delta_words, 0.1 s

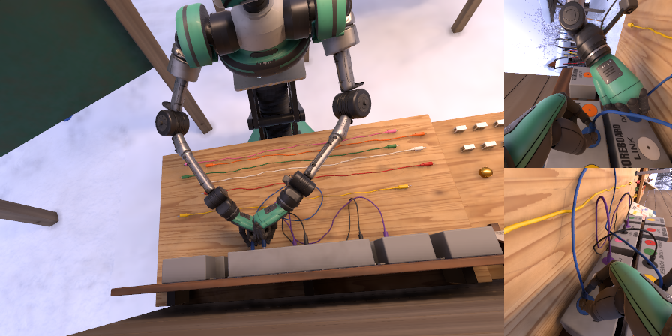R -179 972 86, -4 62 -78, 98 19 10, 0, tips 16 39 124, 15 63 126, 7 45 64, -10 43 56, -22 42 51. L -116 858 85, -13 63 -76, 96 28 8, 2, tips 15 -36 125, 16 -60 126, 7 -45 63, -10 -43 57, -22 -42 52. Base. Camera 1021, -17 92 36, 98 18 0

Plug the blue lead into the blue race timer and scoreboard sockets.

R near 3 close 1t500508498i501492498m500500500r500500500l500500500 L right 1 near 3 tipaway 0 close 2t501491498i501509497m500500500l500500500
